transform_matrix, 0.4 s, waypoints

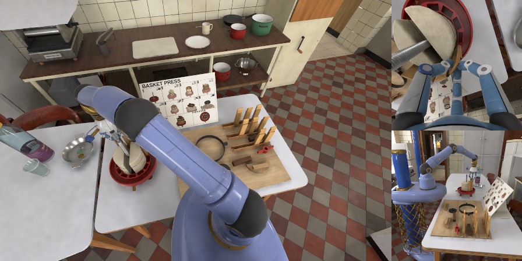R 497 396 192, -6 -1 -100, 89 45 -6, 5, tips 0 -14 147, 8 5 144, -6 5 145. Base. Head -13 54. Camera 11 135 832, 57 -13 -81, -22 -97 0
matrix: -0.451 0.890 -0.062 0.497 0.892 0.451 -0.014 0.396 0.015 -0.062 -0.998 0.192; gripper: 0.005; thumb: 0.000 -0.014 0.147; index: 0.008 0.005 0.144; middle: -0.006 0.005 0.145
base: 0.000 0.000 0.000
head: -0.225 0.948

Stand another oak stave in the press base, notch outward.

matrix: -0.459 0.887 -0.055 0.497 0.888 0.458 -0.025 0.396 0.003 -0.060 -0.998 0.192; gripper: 0.013; thumb: 0.000 -0.019 0.148; index: 0.011 0.007 0.145; middle: -0.010 0.007 0.145
head: -0.217 0.948
